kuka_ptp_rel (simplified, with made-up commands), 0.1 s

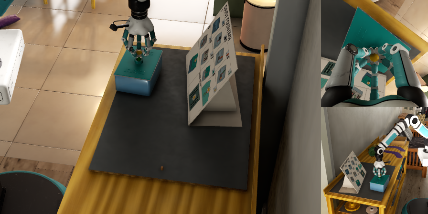R joints -28 41 91 -2 51 -24, 575 268 147, -2 -4 -100, 60 80 -5, 38, tips 0 -27 145, 28 -11 146, 17 21 145, -15 21 146, -27 -10 146. Torso joints 692. Base. Camera 588 -1390 1338, 3 75 -67, 100 -4 0

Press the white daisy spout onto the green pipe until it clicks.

PTP_REL {A1 -0.01, A2 -0.29, A3 0.06, A4 0.01, A5 0.22, A6 0.00}
GRIP(23.0)
